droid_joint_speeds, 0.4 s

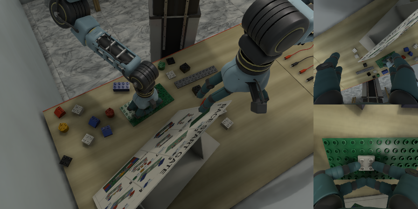R joints 4 29 -50 101 22 -81 -74, 306 -137 6, -1 -1 -100, -55 83 0, 20, tips 19 -17 108, 19 19 109, -19 5 107, -19 -5 107. L joints 74 25 -71 97 -103 104 -23, 462 61 331, 0 0 -100, -2 -100 0, 112, tips 19 66 131, 19 -66 131, -19 -66 131, -19 66 131. Torso joints 841. Base. Camera 715 -125 792, -48 3 -88, 6 100 0

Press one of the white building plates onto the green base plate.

[0.01, -0.03, -0.02, -0.11, -0.01, 0.08, -0.02, 0.96, 0.000, 0.000, 0.000, 0.000, 0.000, 0.000, 0.000, 0.000, 0.000, 0.000, 0.000, 0.000, 0.00, -0.01, 0.00, -0.03, 0.00, 0.00, -0.02, 0.00, 0.000, 0.000, 0.000, 0.000, 0.000, 0.000, 0.000, 0.000, 0.000, 0.000, 0.000, 0.000, -0.001, 0.000, 0.000, 0.000]
